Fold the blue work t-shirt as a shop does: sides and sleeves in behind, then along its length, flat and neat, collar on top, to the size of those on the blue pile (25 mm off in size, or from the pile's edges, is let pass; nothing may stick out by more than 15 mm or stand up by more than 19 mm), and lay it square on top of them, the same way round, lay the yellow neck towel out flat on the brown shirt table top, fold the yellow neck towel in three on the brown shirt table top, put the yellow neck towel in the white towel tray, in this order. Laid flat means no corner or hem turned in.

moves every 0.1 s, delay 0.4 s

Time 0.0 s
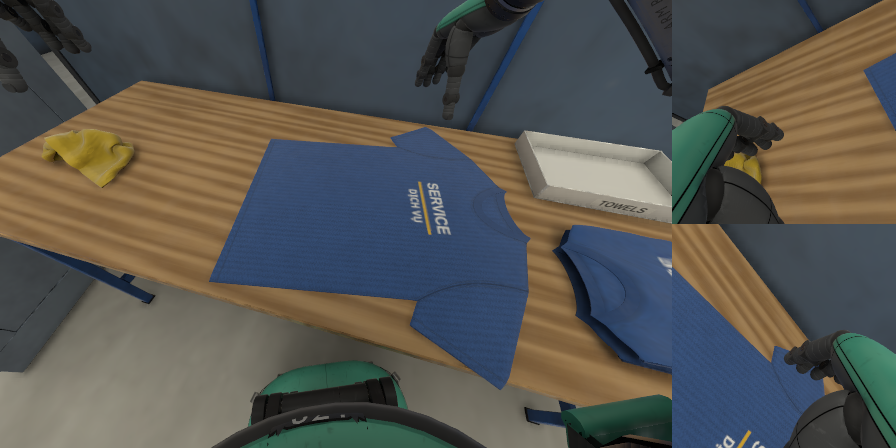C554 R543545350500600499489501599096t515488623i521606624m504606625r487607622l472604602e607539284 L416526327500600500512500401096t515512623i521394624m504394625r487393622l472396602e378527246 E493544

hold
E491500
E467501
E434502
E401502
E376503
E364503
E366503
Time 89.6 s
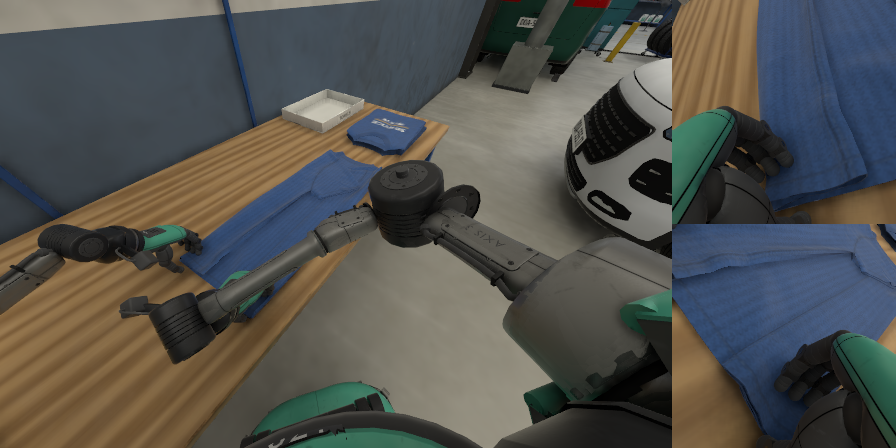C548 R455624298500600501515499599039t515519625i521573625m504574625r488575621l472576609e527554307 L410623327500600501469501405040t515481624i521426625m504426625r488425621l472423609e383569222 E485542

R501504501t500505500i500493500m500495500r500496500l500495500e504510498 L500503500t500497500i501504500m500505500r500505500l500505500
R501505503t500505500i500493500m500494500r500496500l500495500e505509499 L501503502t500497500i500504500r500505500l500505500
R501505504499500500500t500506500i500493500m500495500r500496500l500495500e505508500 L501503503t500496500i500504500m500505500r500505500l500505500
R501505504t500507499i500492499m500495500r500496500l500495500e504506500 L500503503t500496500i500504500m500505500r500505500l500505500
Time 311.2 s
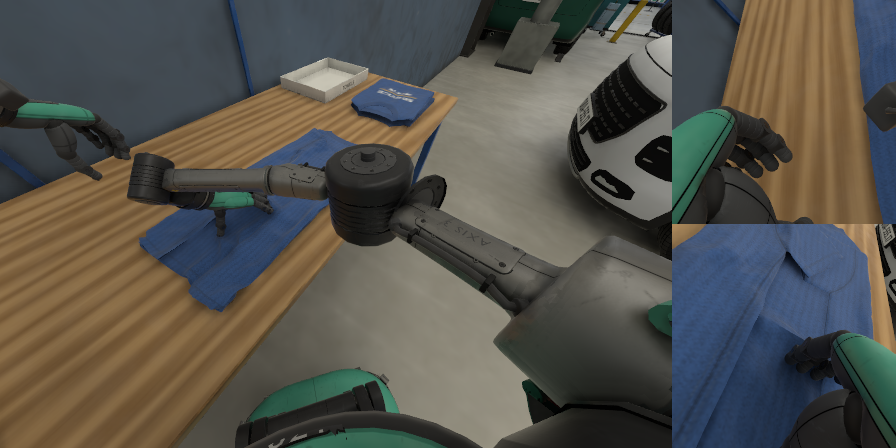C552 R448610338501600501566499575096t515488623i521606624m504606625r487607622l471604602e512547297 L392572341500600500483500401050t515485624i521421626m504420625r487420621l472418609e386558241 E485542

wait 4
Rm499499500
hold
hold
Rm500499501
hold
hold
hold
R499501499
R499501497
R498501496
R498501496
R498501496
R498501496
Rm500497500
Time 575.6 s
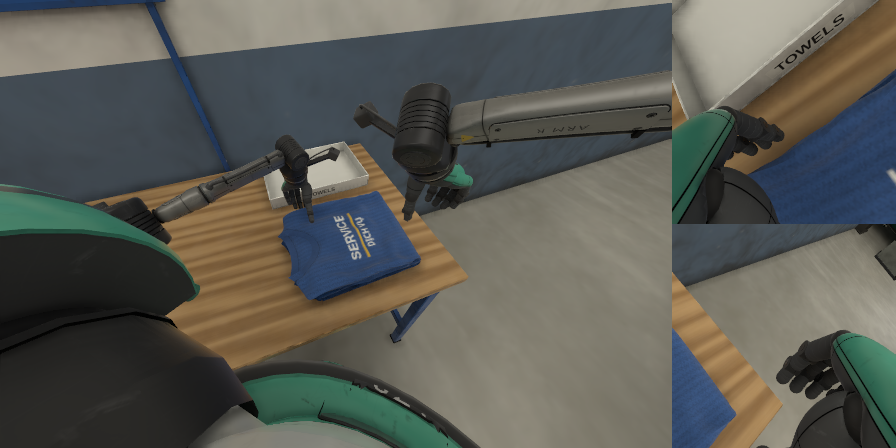C550 R540580325500600500578500562056t515511624i521582625m504582625r488583622l472584609e588506264 L476625367513593465533462413096t515512623i521395625m504393625r488393622l472395602e414572304 E525548

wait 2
L500494501501500501500t500492502i500503501m500502500r500502500l500502501
L501487502503500501500t500487502i500508501m500508500r500508500l501506503
L503479503505500502500t500484501i500512500m500512500r500512500l501508504
L504474503507500503500t500488500m500512500r500511500
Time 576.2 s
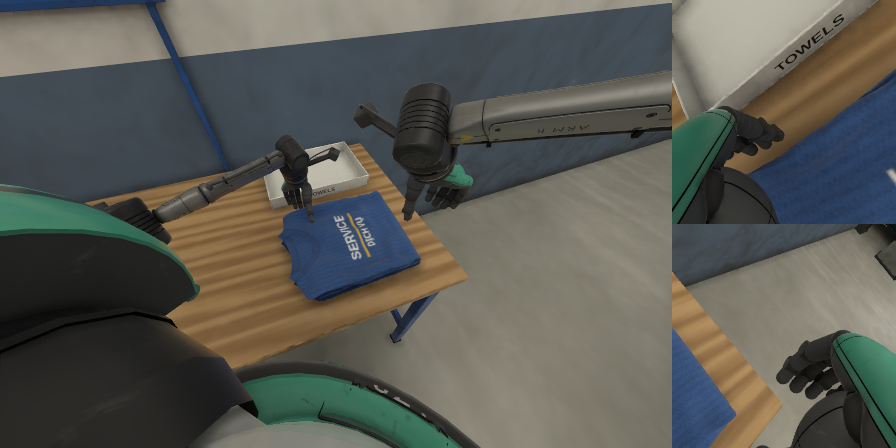C550 R540580325500600500578500562056t515511624i521582625m504582625r488583622l472584609e588506264 L476625367513593465533463413096t515512623i521395625m504393625r488393622l472395602e414572304 E525548

L505470504509500503500t500490500m500512500r500511500l500505503
L506468505510500504500i500506499m500512500r500511500l500508503
L507467507511500504500t500495500m500506500r500510500l500511503
L508468507512500504500i500506501m500505500r500505500l500509502
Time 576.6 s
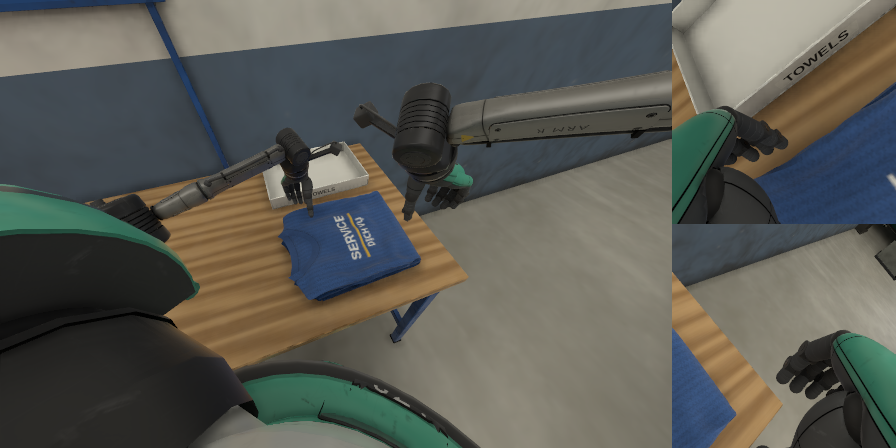C550 R540580325500600500578500562056t515511624i521582625m504582625r488583622l472584609e588506264 L477618369511595472534470411074t515496624i521409626m504405625r488404622l473403606e413570306 E525548

L507471507511500504500t500500499i500501500m500501500r500503500
L506475506509500504500t500492499i500505500m500503499e505493507
L506480505507500503500t500499500i500501500m500502500
L504486504506500502500t500495500i500503500m500502500
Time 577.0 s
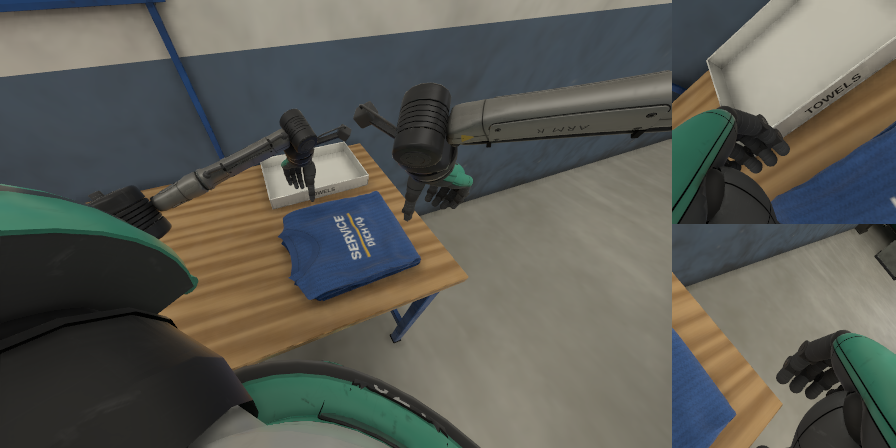C550 R540580325500600500578500562056t515511624i521582625m504582625r488583622l472584609e588506264 L479604372505599488535487407060t515490625i521414625m504415625r488416622l473414609e415567308 E525548

L502493502t500503500i500501500
Li500501500
Lt500503500
hold
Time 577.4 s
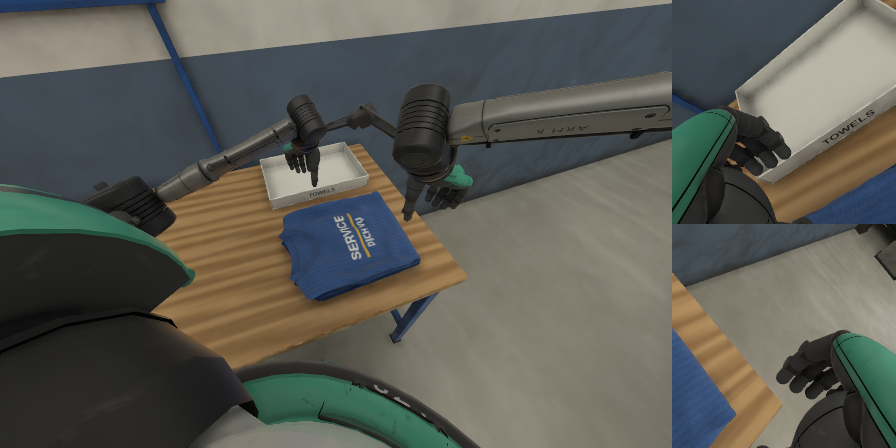C550 R540580325500600500578500562056t515511624i521582625m504582625r488583622l472584609e588506264 L481596375500600500535499407054t515486624i521417626m504418625r488417622l472415609e417566310 E525548

hold
B497503502
B492508506
B486515510
L496499498 B480520514
B475525517
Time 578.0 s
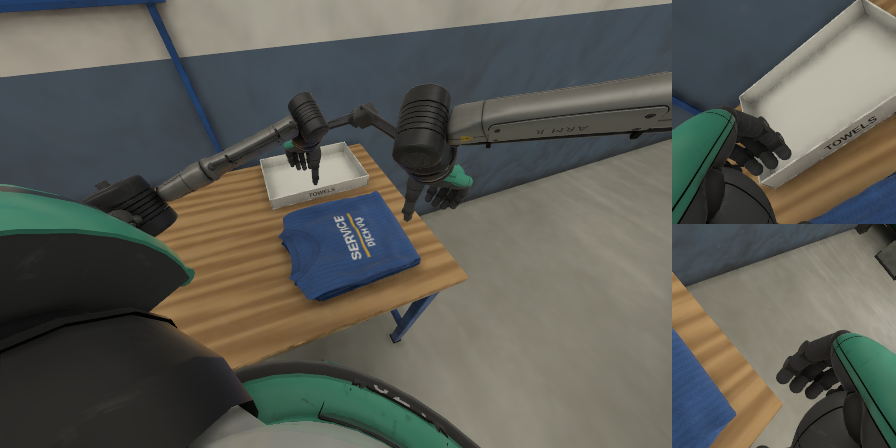C550 R540580325500600500578500562056t515511624i521582625m504582625r488583622l472584609e588506264 L481595375500600500535500406055t515488624i521418625m504418625r488417622l472415609e416566310 E525548

B471529520
B468532521
B467533522
B467533523
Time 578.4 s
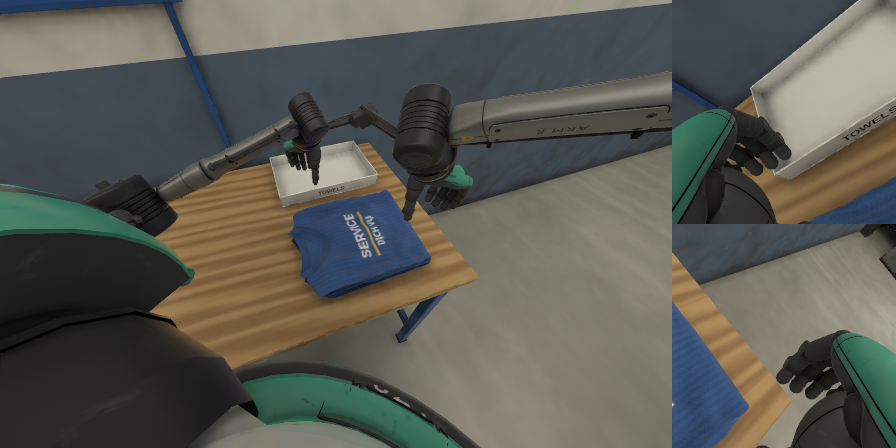C550 R540580325500600500578500562056t515511624i521582625m504582625r488583622l472584609e585506263 L481595375500600500535500406055t515488624i521418625m504418625r488417622l472415609e414565309 E525548

B467532523
B468531522
B472528520
B476525517
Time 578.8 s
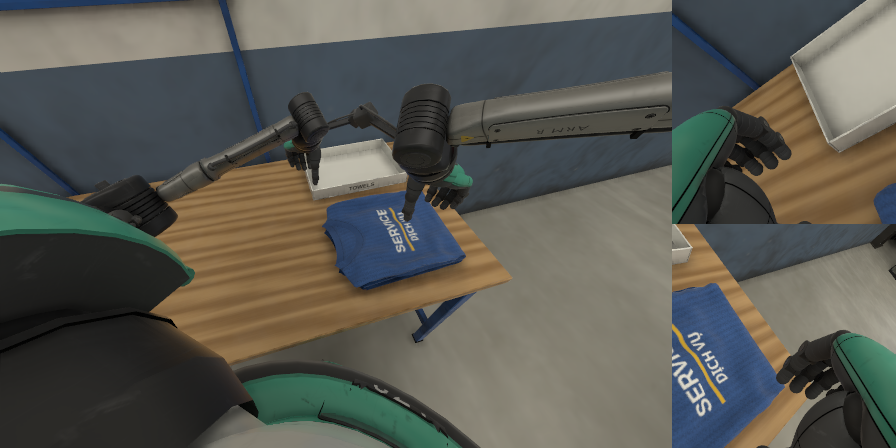C550 R540580325500600500578500562056t515511624i521582625m504582625r488583622l472584609e586506264 L481595375500600500535500406055t515488624i521418625m504418625r488417622l472415609e414566309 E525548

B480520513
B486514510
B492508506
B497505503
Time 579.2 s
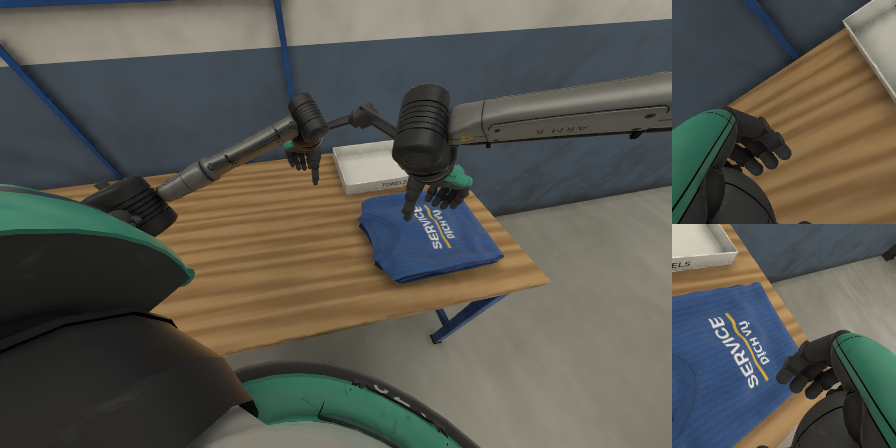C550 R540580325500600500578500562056t515511624i521582625m504582625r488583622l472584609e587506264 L482595375501600500535500406055t515488624i521418625m504418625r488417622l472415609e416566310 E525548

B497509504
B495518508
B492525510
B492524509
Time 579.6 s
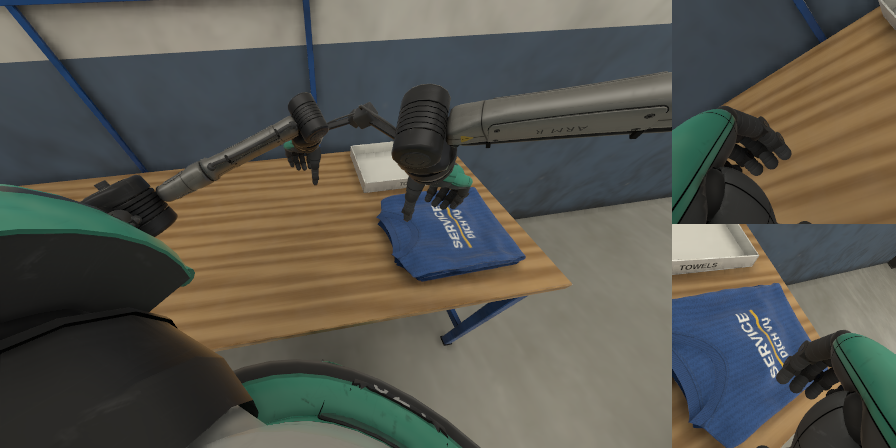C550 R540580325500600500578500562056t515511624i521582625m504582625r488583622l472584609e589506264 L482595375501600500535500406055t515488624i521418625m504418625r488417622l472415609e417566311 E525548

B495516506
hold
hold
B500499500
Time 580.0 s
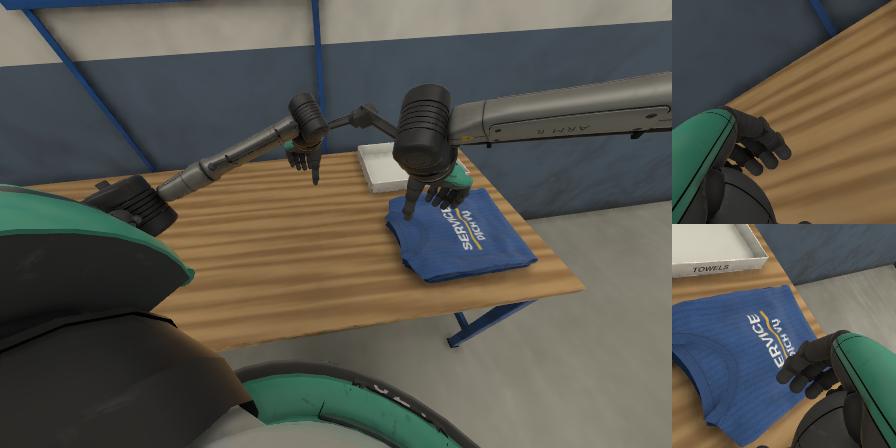C550 R540580325500600500578500562056t515511624i521582625m504582625r488583622l472584609e586506264 L481595375500600500535500406055t515488624i521418626m504418625r488417622l472415609e415565310 E525548

B499502501
B499504502
B498506503
B498506503
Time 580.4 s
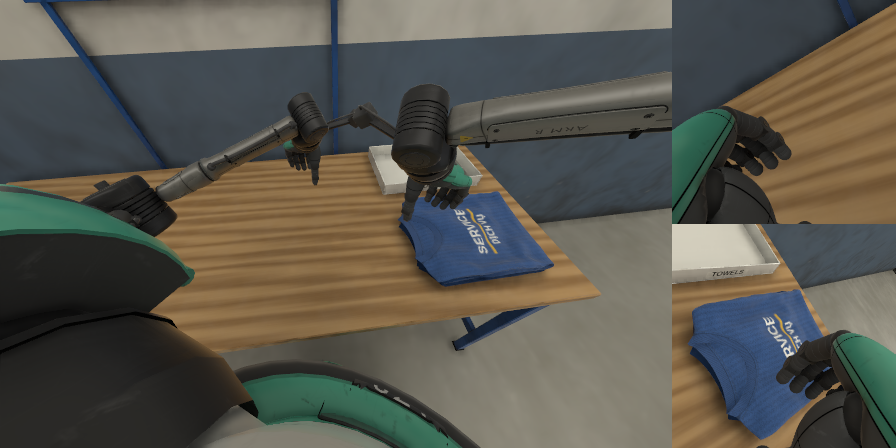C550 R540580325500600500578500562056t515511624i521582625m504582625r488583622l472584609e588506264 L481595375500600500535500406055t515488624i521418626m504418625r488417622l472415609e416566310 E525548

B498506502
B498506502
B498507503
B498508504
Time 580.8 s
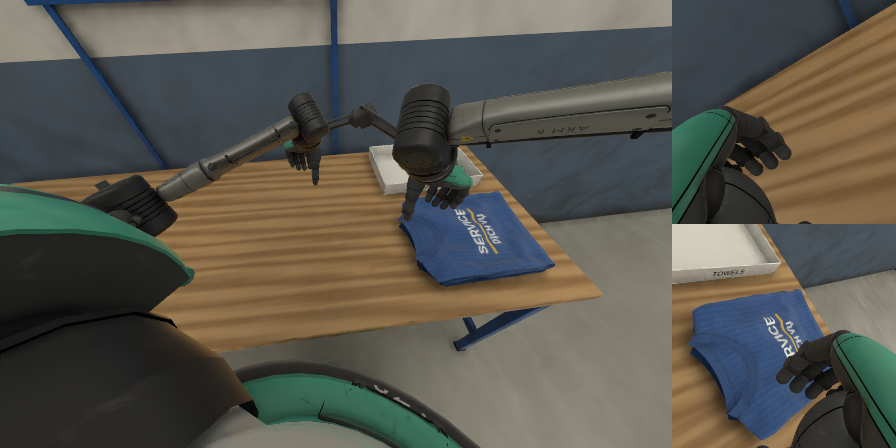C550 R540580325500600500578500562056t515511624i521582625m504582625r488583622l472584609e589506264 L482595375500600500535500406055t515488624i521418626m504418625r488417622l472415609e417566310 E525548

B498509504
B497509504
B497510504
B497510504
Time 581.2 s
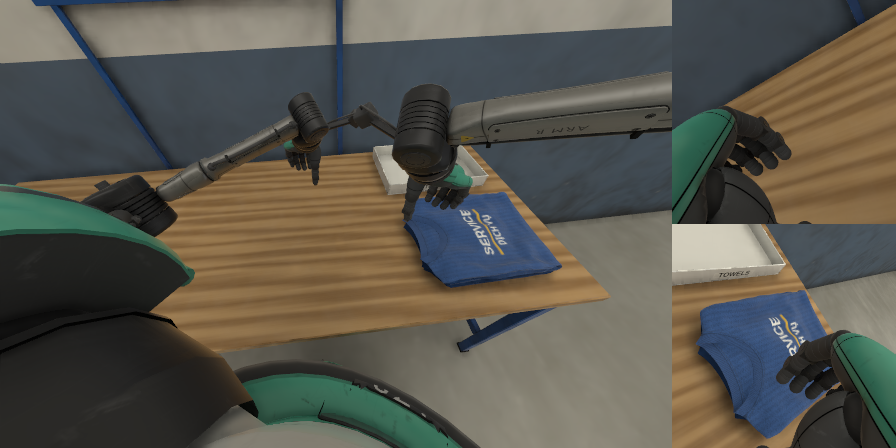C550 R540580325500600500578500562056t515511624i521582625m504582625r488583622l472584609e587506264 L481595375500600500535500406055t515488624i521418626m504418625r488417622l472415609e416566311 E525548

B497510504
B497510504
B497510504
B497511504
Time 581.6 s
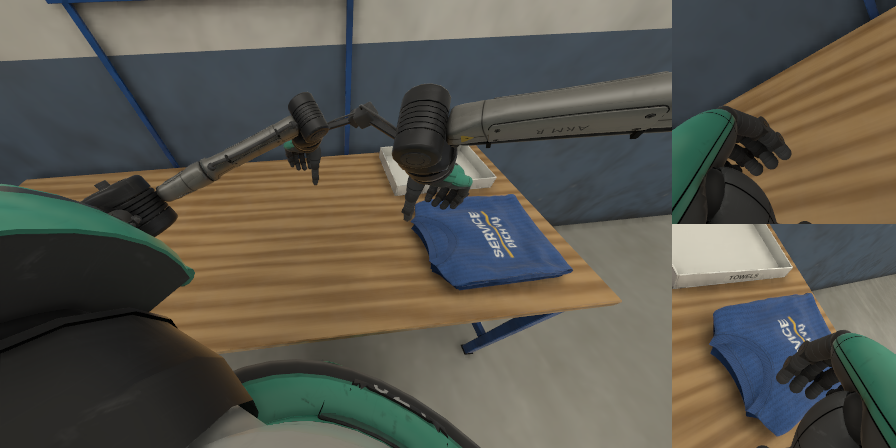C550 R540580325500600500578500562056t515511624i521582625m504582625r488583622l472584609e588506264 L481595375500600500535500406055t515488624i521418626m504418625r488417622l472415609e416566311 E525548

B496511505
B496510505
B497510504
B497510504
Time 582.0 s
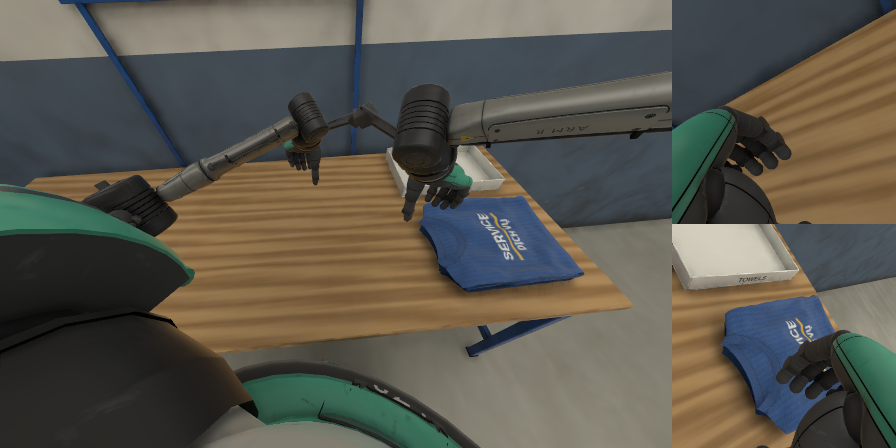C550 R540580325500600500578500562056t515511624i521582625m504582625r488583622l472584609e588506264 L481595375500600500535500406055t515488624i521418626m504418625r488417622l472415609e416566310 E525548

B497509504
B497509504
B498509503
B498508503
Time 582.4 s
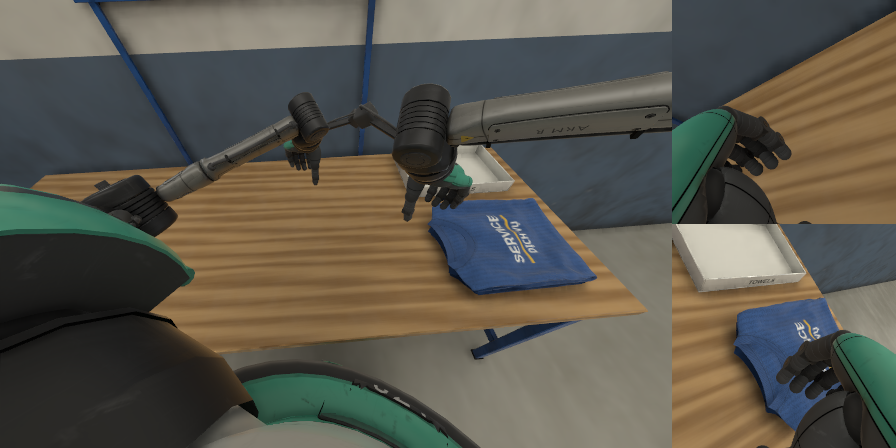C550 R540580325500600500578500562056t515511624i521582625m504582625r488583622l472584609e588506264 L481595375500600500535500406055t515488624i521418626m504418625r488417622l472415609e416566311 E525548

B498507503
B498506503
B498506503
B498505502
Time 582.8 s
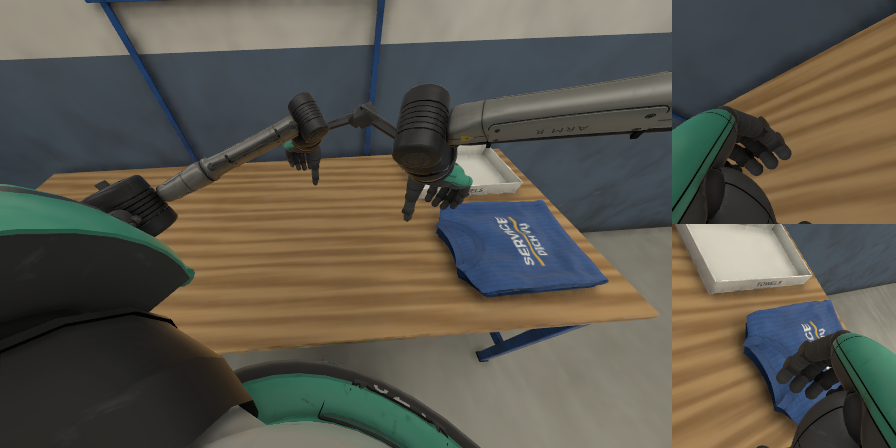C550 R540580325500600500578500562056t515511624i521582625m504582625r488583622l472584609e588506264 L481595375500600500535500406055t515488624i521418626m504418625r488417622l472415609e416566311 E525548

B499504502
B499503501
B499503501
hold
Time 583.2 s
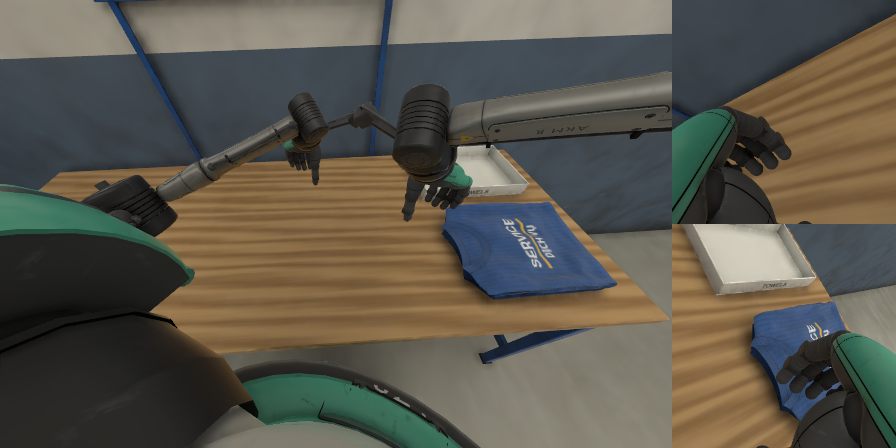C550 R540580325500600500578500562056t515511624i521582625m504582625r488583622l472584609e588506264 L481595375500600500535500406055t515488624i521418626m504418625r488417622l472415609e416566311 E525548

hold
hold
hold
hold
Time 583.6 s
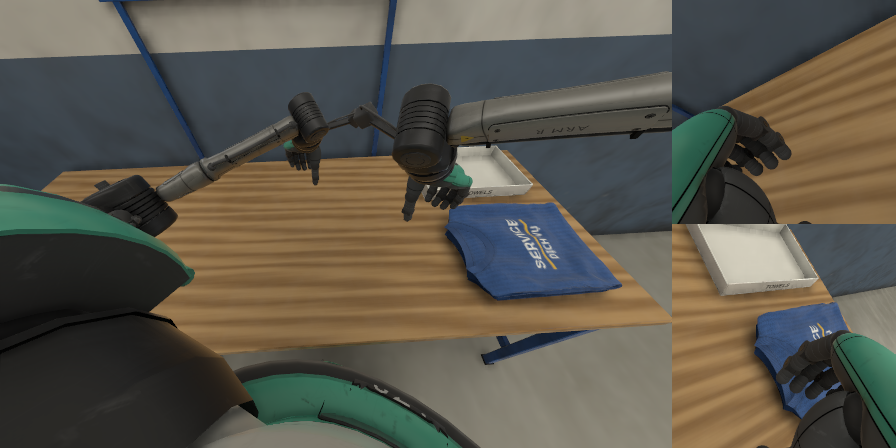C550 R540580325500600500578500562056t515511624i521582625m504582625r488583622l472584609e588506264 L481595375500600500535500406055t515488624i521418626m504418625r488417622l472415609e417566310 E525548

hold
hold
hold
hold
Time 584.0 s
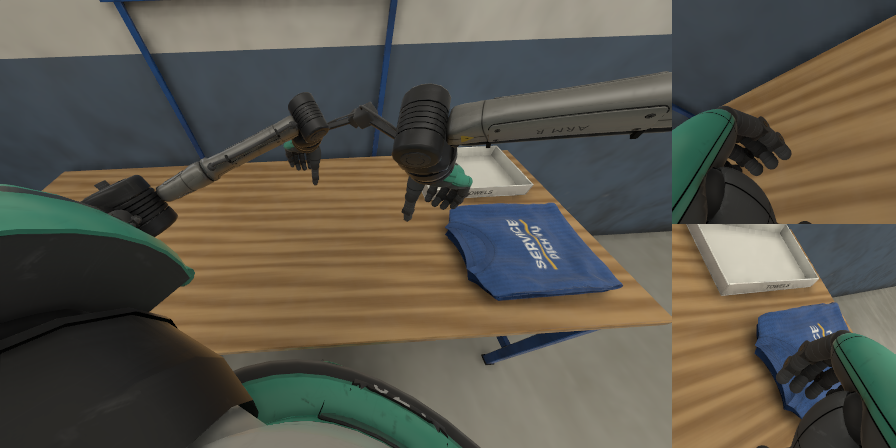C550 R540580325500600500578500562056t515511624i521582625m504582625r488583622l472584609e588506264 L481595375500600500535500406055t515488624i521418626m504418625r488417622l472415609e417566311 E525548

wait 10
E494502
E476504
E455507
E446508
E458507
hold
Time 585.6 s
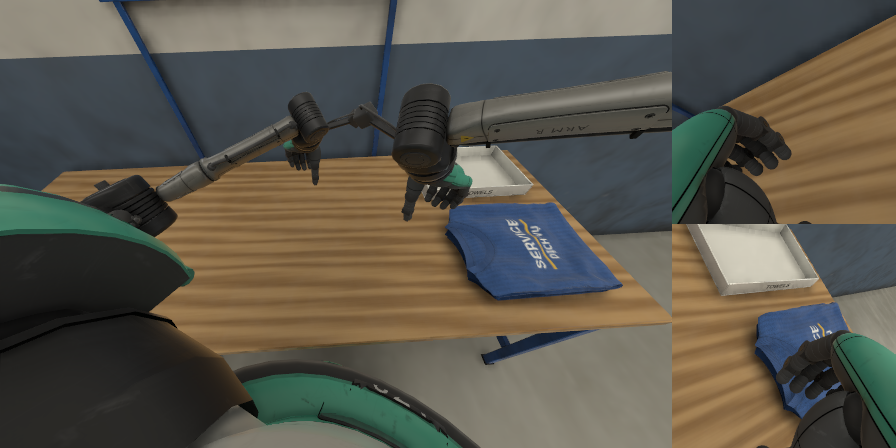C550 R539580326500600500577500563056t515511624i521582625m504582625r488583622l472584609e588506265 L480595375500600500537500407055t515488624i521418626m504418625r488417622l472415609e416565310 E524548

hold
hold
hold
hold
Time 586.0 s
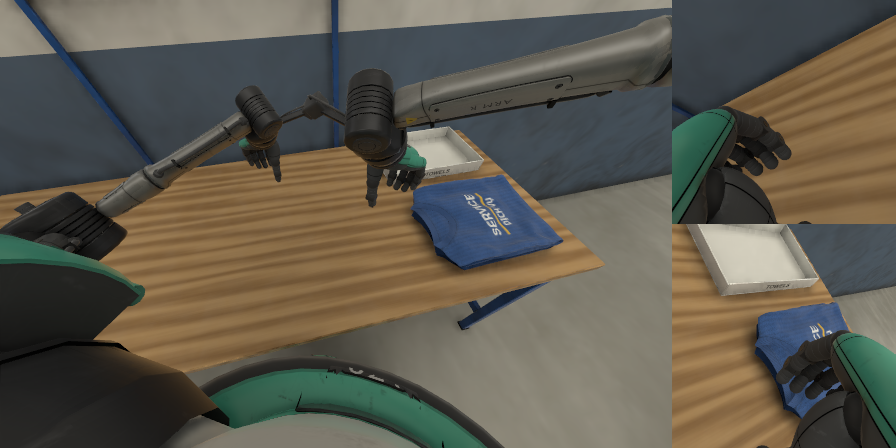C552 R520579332500600500564500577056t515511624i521582625m504582625r488583622l472584609e579505282 L452594368500600500554500416055t515488624i521418626m504418625r488417622l472415609e402565292 E513550

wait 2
B499501500
B497504500
B495508500
B492511500
B490514500
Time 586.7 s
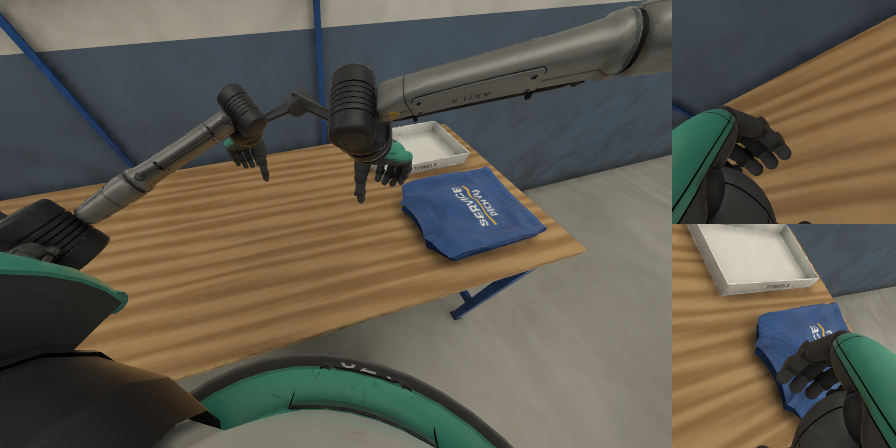C553 R518579332500600500562500578056t515511624i521582625m504582625r488583622l472584609e578505283 L449594367500600500555500417055t515488624i521418626m504418625r488417622l472415609e401565290 E512550

B487518500
B485521500
B483523500
B482526500
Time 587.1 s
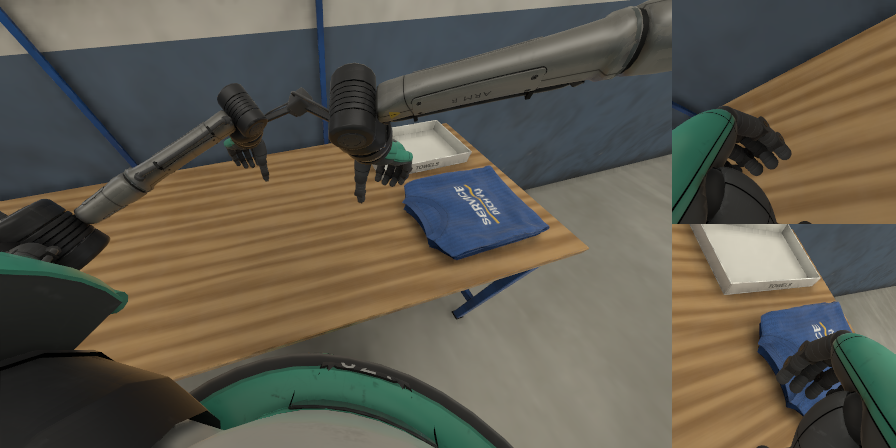C553 R518579332500600500562500578056t515511624i521582625m504582625r488583622l472584609e577505282 L449594367500600500555500417055t515488624i521418626m504418625r488417622l472415609e400565290 E512550

B480529500
B478531500
B477533500
B475535500
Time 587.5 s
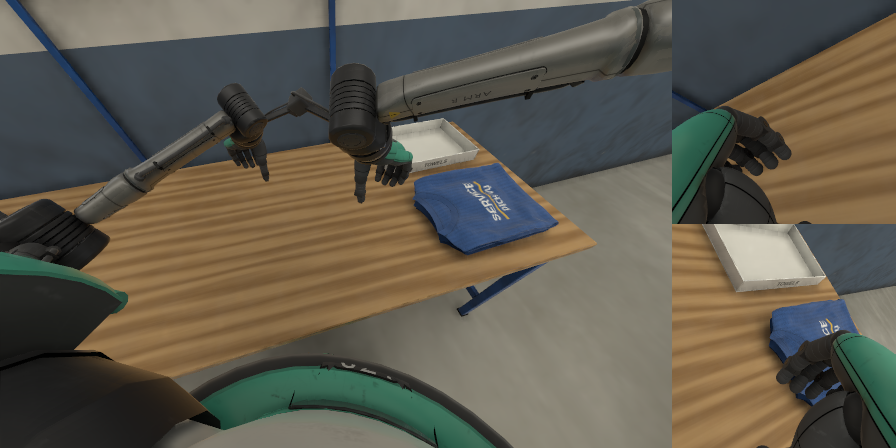C553 R518579332500600500562500578056t515511624i521582625m504582625r488583622l472584609e577505282 L449594367500600500555500417055t515488624i521418626m504418625r488417622l472415609e399565290 E512550

B474537500
B472539501
B472541501
B471541500
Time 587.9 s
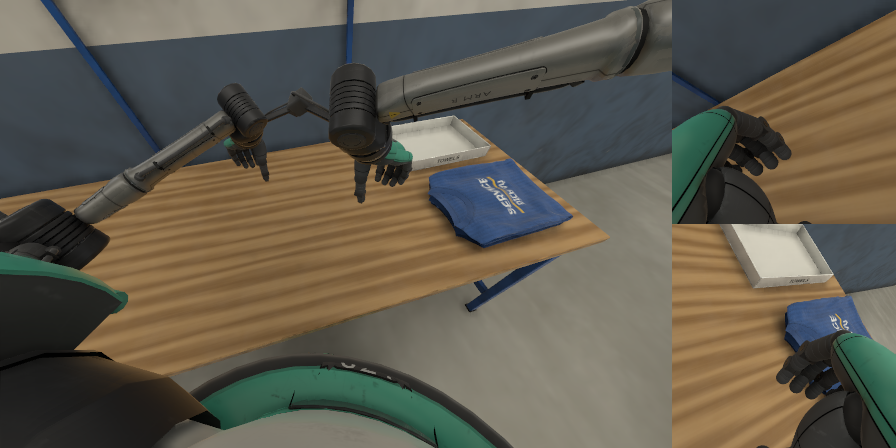C553 R518579332500600500562500578056t515511624i521582625m504582625r488583622l472584609e576505282 L449594367500600500555500417055t515488624i521418626m504418625r488417622l472415609e399565289 E512550

B470542500
B470542500
B470543500
B470543500
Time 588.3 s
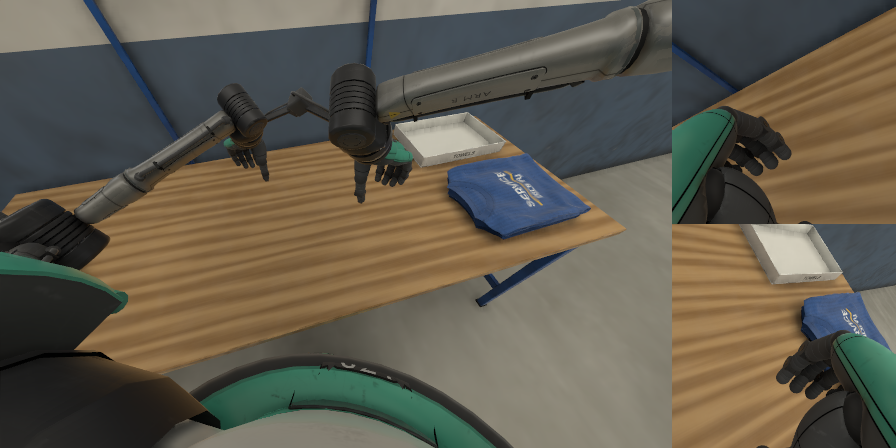C553 R518579332500600500562500578056t515511624i521582625m504582625r488583622l472584609e576505282 L449594367500600500555500417055t515488624i521418626m504418625r488417622l472415609e398565289 E512550

B470543500
B470542500
B471541500
B472540500
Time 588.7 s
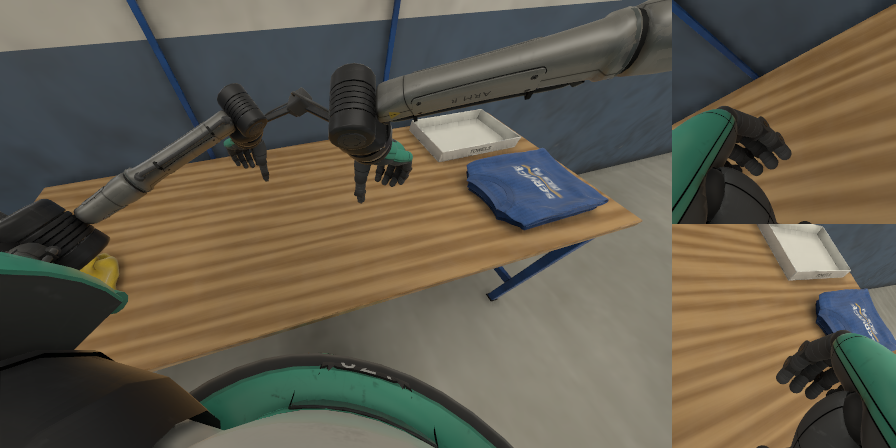C553 R518579332500600500562500578056t515511624i521582625m504582625r488583622l472584609e576505282 L449594367500600500555500417055t515488624i521418626m504418625r488417622l472415609e398565289 E512550

B473539500
B473537501
B474536501
B476534500
